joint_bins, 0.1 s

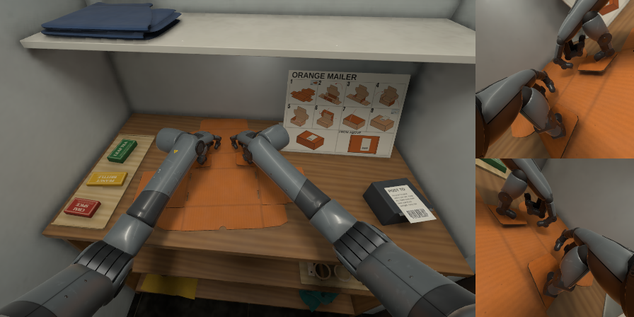R joints 40 12 -33 68 28 -46 6, 721 -18 18, 17 11 -98, 83 51 20, 31, tips 18 14 108, 27 78 109, 6 44 75, -13 40 67. L joints 32 12 -18 74 28 -51 -8, 719 105 18, 18 -11 -98, -86 47 -21, 30, tips 17 -14 108, 27 -78 109, 6 -44 75, -13 -40 67. Torso joints 641. Base. Head 0 46. Camera 131 0 597, 70 0 -72, 0 -100 0

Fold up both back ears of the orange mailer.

129 128 128 126 129 129 127 82 128 128 128 128 128 128 128 128 128 128 128 128 128 128 128 128 128 128 128 80 128 128 128 128 128 128 128 128 128 128 128 128 128 128 128 128 128 128
